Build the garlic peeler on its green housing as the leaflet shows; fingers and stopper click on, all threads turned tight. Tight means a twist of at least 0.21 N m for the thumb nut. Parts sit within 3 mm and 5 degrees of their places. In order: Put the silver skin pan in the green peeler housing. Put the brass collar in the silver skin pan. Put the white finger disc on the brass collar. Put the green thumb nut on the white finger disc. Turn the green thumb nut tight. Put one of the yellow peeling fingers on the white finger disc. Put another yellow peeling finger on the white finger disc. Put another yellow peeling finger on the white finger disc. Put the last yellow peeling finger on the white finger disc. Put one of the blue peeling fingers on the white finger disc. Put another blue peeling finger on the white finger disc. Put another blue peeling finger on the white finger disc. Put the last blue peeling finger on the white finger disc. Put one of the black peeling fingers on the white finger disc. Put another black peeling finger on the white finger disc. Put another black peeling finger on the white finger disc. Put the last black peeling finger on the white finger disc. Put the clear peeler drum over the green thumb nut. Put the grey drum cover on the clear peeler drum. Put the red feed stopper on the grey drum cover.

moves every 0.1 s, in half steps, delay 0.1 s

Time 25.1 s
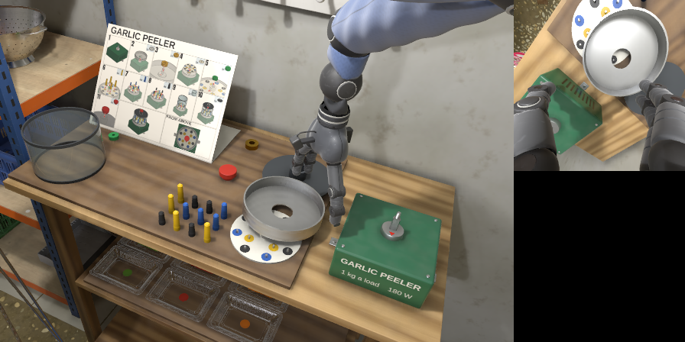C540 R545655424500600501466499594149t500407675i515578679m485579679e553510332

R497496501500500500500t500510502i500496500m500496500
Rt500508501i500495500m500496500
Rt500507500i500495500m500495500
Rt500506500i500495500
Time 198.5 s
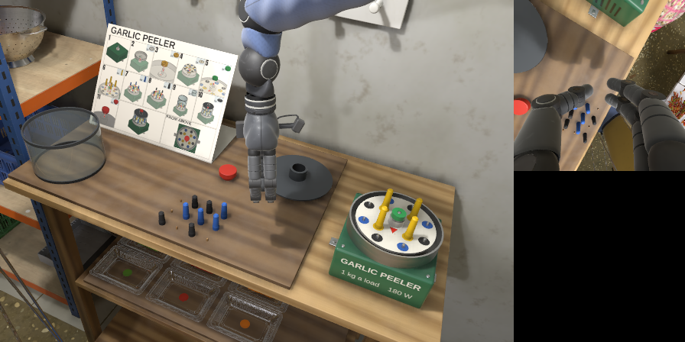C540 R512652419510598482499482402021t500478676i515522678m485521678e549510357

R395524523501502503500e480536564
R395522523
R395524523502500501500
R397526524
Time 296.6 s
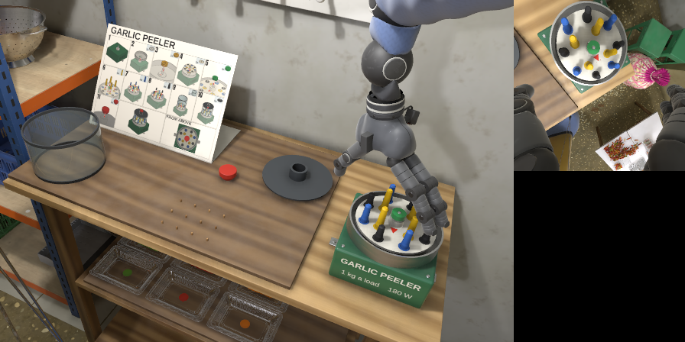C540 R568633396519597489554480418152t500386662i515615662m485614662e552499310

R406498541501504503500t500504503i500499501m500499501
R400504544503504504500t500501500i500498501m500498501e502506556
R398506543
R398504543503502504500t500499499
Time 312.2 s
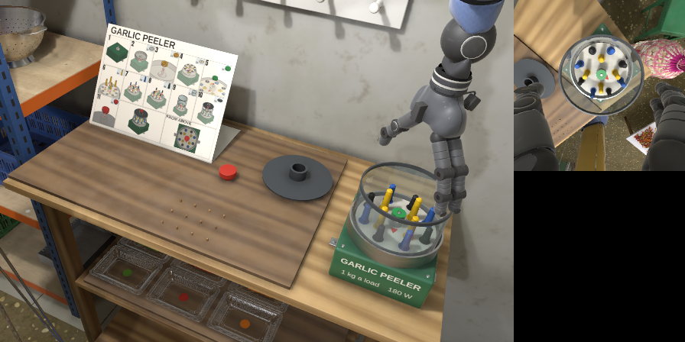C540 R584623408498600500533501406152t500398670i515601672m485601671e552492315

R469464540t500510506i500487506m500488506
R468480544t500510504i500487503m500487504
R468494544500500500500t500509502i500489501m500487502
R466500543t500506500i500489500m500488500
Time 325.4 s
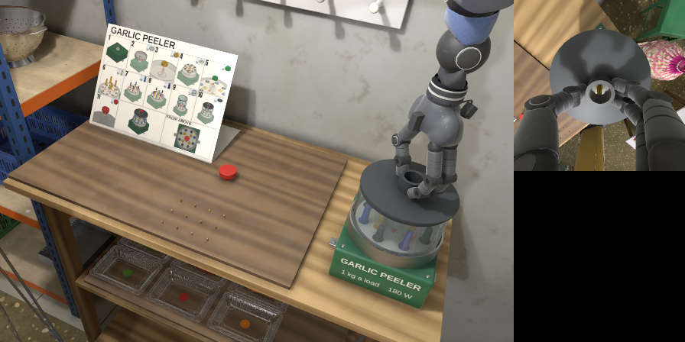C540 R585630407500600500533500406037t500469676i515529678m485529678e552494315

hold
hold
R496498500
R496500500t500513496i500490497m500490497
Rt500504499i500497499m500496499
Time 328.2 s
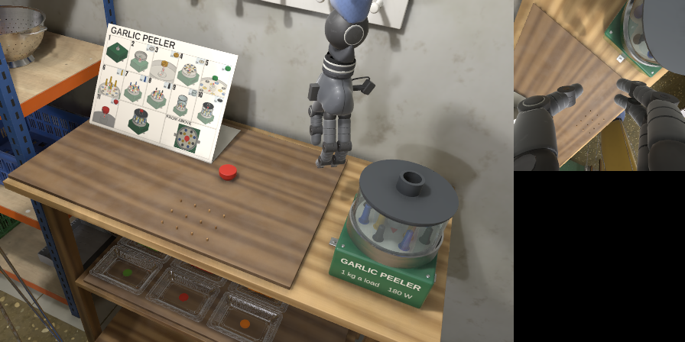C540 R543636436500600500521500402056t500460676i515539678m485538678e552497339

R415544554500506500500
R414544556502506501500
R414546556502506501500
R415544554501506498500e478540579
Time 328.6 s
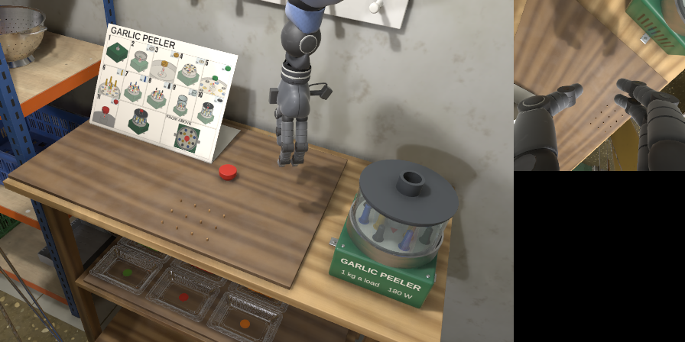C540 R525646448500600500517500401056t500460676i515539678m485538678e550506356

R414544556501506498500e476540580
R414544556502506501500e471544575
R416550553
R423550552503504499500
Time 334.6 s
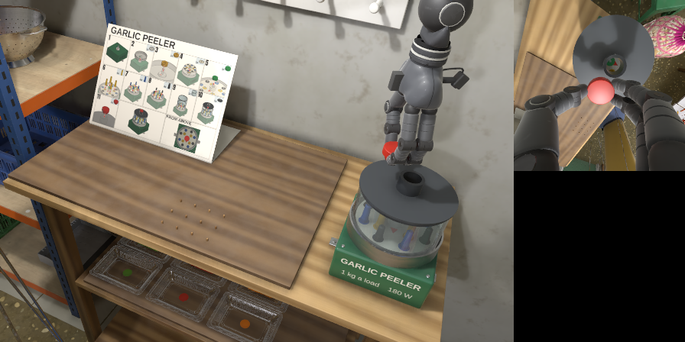C540 R578615412499600501507501400036t500470676i515529678m485529678e552491315

R540516471
R519526485
R505524496
R496510500
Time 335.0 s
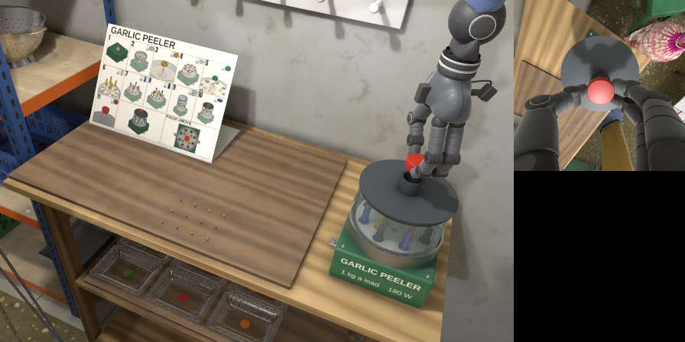C540 R586619407499600500507500400036t500470676i515529678m485529678e552492311

hold
hold
R496496500
hold
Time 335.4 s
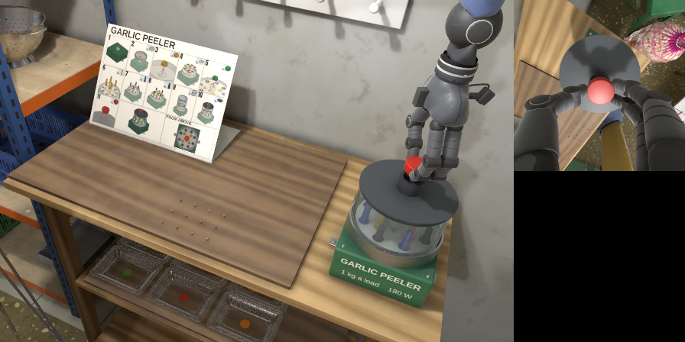C540 R586619407500600500507500400036t500470676i515529678m485529678e552493311

R497498501
hold
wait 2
R495504502
R495514502
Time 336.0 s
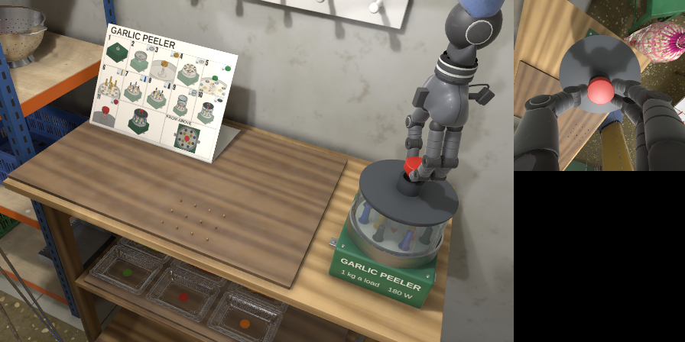C540 R586620407500600500507500400036t500470676i515529678m485529678e552493312

R496516503
R497514501
hold
R496500500
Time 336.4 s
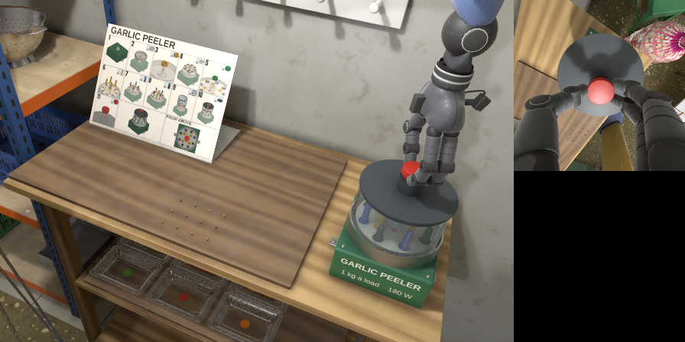C540 R585623407500600500507500400036t500470676i515529678m485529678e552495313

hold
hold
R497506501t500532486i500473490m500472490
R497516501t500540480i500467486m500466486
R497520501t500542479i500466486m500465485
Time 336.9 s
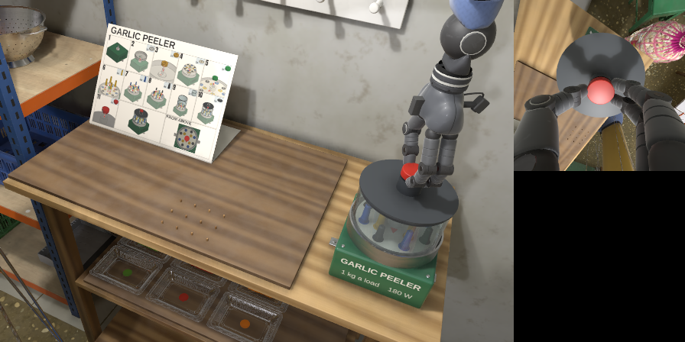C540 R585625407500600500507500400036t500470676i515529678m485529678e552495313

R496522498i500465486m500464485
R496522498t500542479i500466487m500465487
hold
R496514498
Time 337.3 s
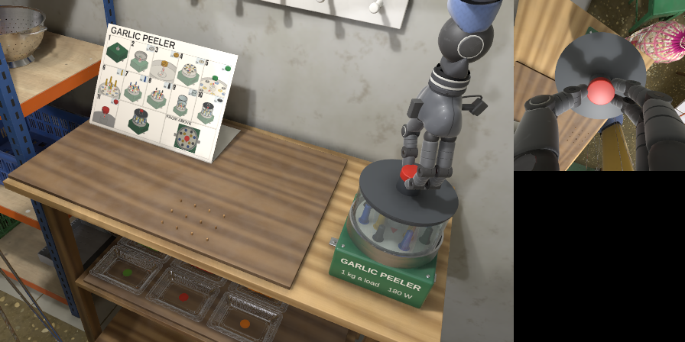C540 R585625408500600500507500400035t500471675i515529677m485529677e552496314

R496504498
R496496498
R496490498e499494497
R496488498
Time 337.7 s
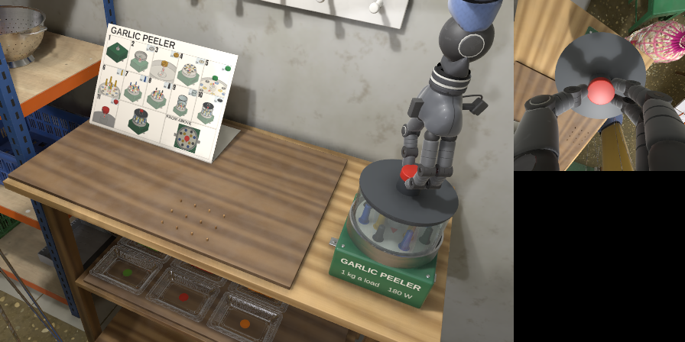C540 R585625408500600500507500400035t500471675i515529677m485529678e552496314

hold
hold
hold
hold
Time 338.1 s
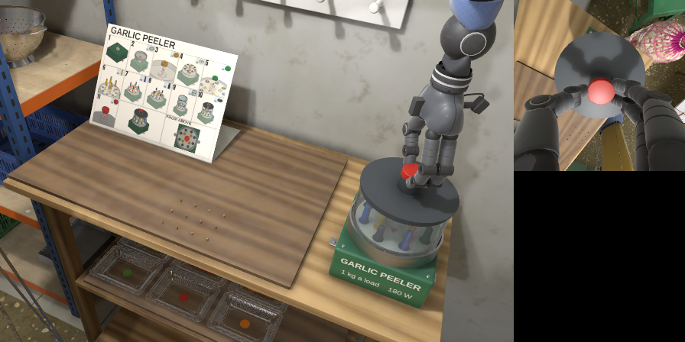C540 R585624407500600500507500400035t500471675i515529678m485529678e552495313

hold
hold
R496498498
R495502497t500533486i500473491m500473491
Rt500512497i500491498m500490498
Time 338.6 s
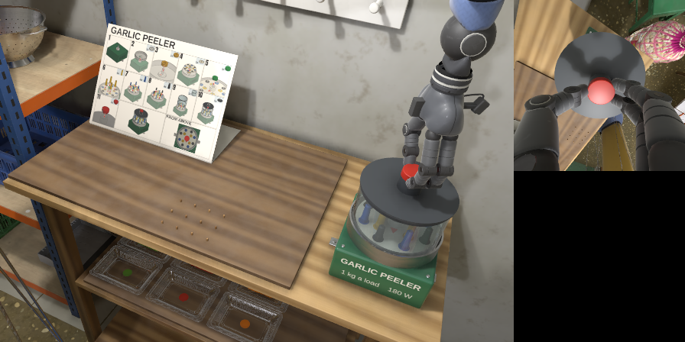C540 R585625407500600500507500400035t500471675i515529678m485529678e552495313

Rt500499500i500501500m500501500
Rt500498500i500502500m500502500
Rt500498499i500503500m500503500
Rt500497500i500504500m500504500
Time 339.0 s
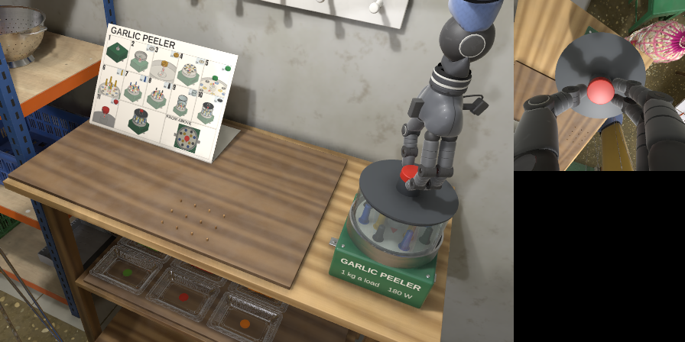C540 R585625407500600500507500400041t500468676i515531678m485532678e552495313

Rt500492500i500508500m500508500
Rt500492501
Rt500494501i500504500m500504500
hold
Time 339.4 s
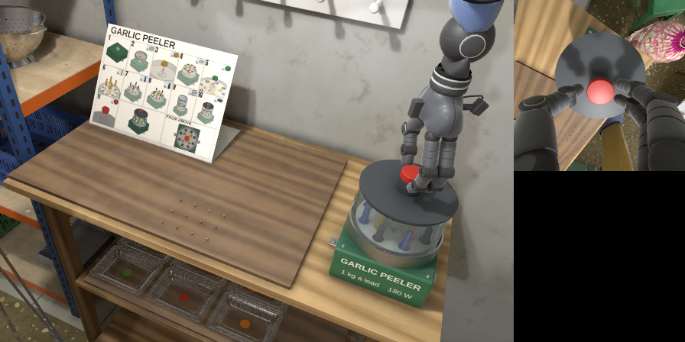C540 R585625407500600500507500400055t500461676i515538678m485539678e552495313

R497494501
R497480501
R496462500
R496436500
R497416501
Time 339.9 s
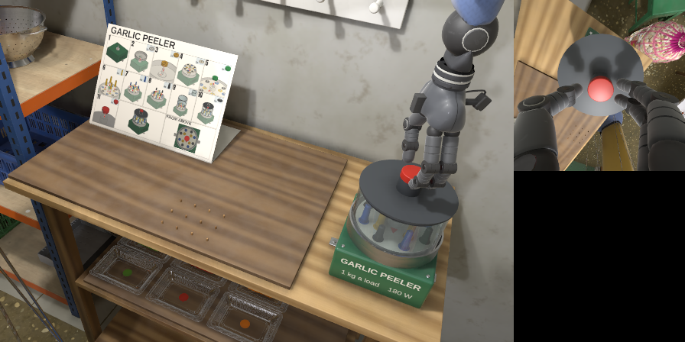C540 R585621407500600500507500400057t500459677i515539678m485539678e552493312

R497404501
R496408500e494460499
R497428501
R496450503
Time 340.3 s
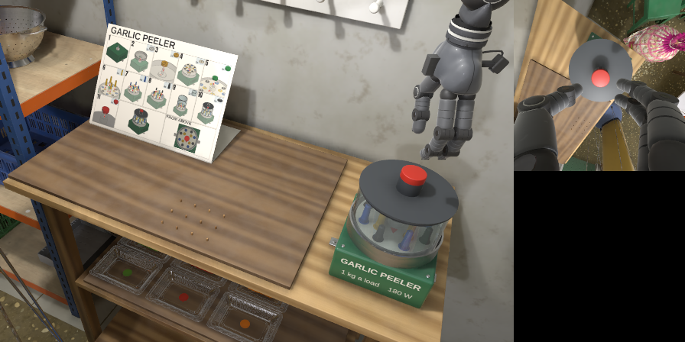C540 R585603407500600501507501400057t500459677i515539678m485539678e550485309

R497476501
hold
hold
hold
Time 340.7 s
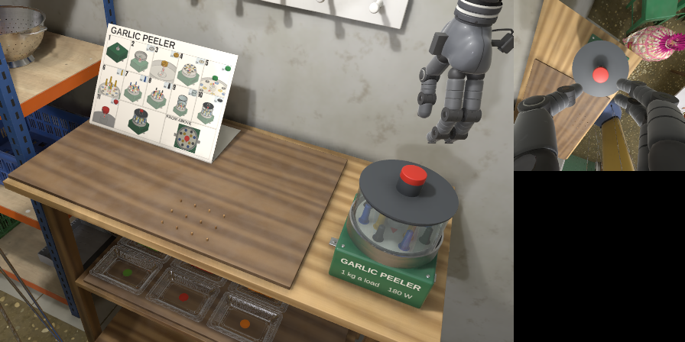C540 R585597407500600500507500400057t500459677i515539678m485539678e550482308

hold
hold
R496496500
hold
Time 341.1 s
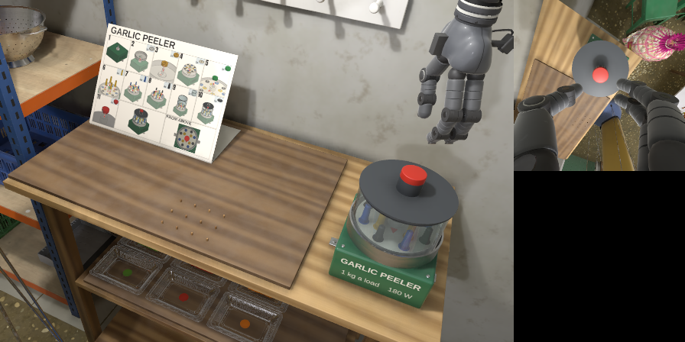C540 R585597407500600500507500400057t500459677i515539678m485539678e550482308

hold
hold
hold
hold
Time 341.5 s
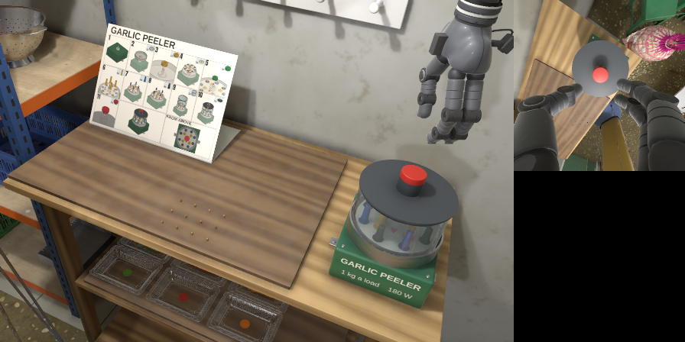C540 R585597407500600500507500400057t500459677i515539678m485539678e550482308

done
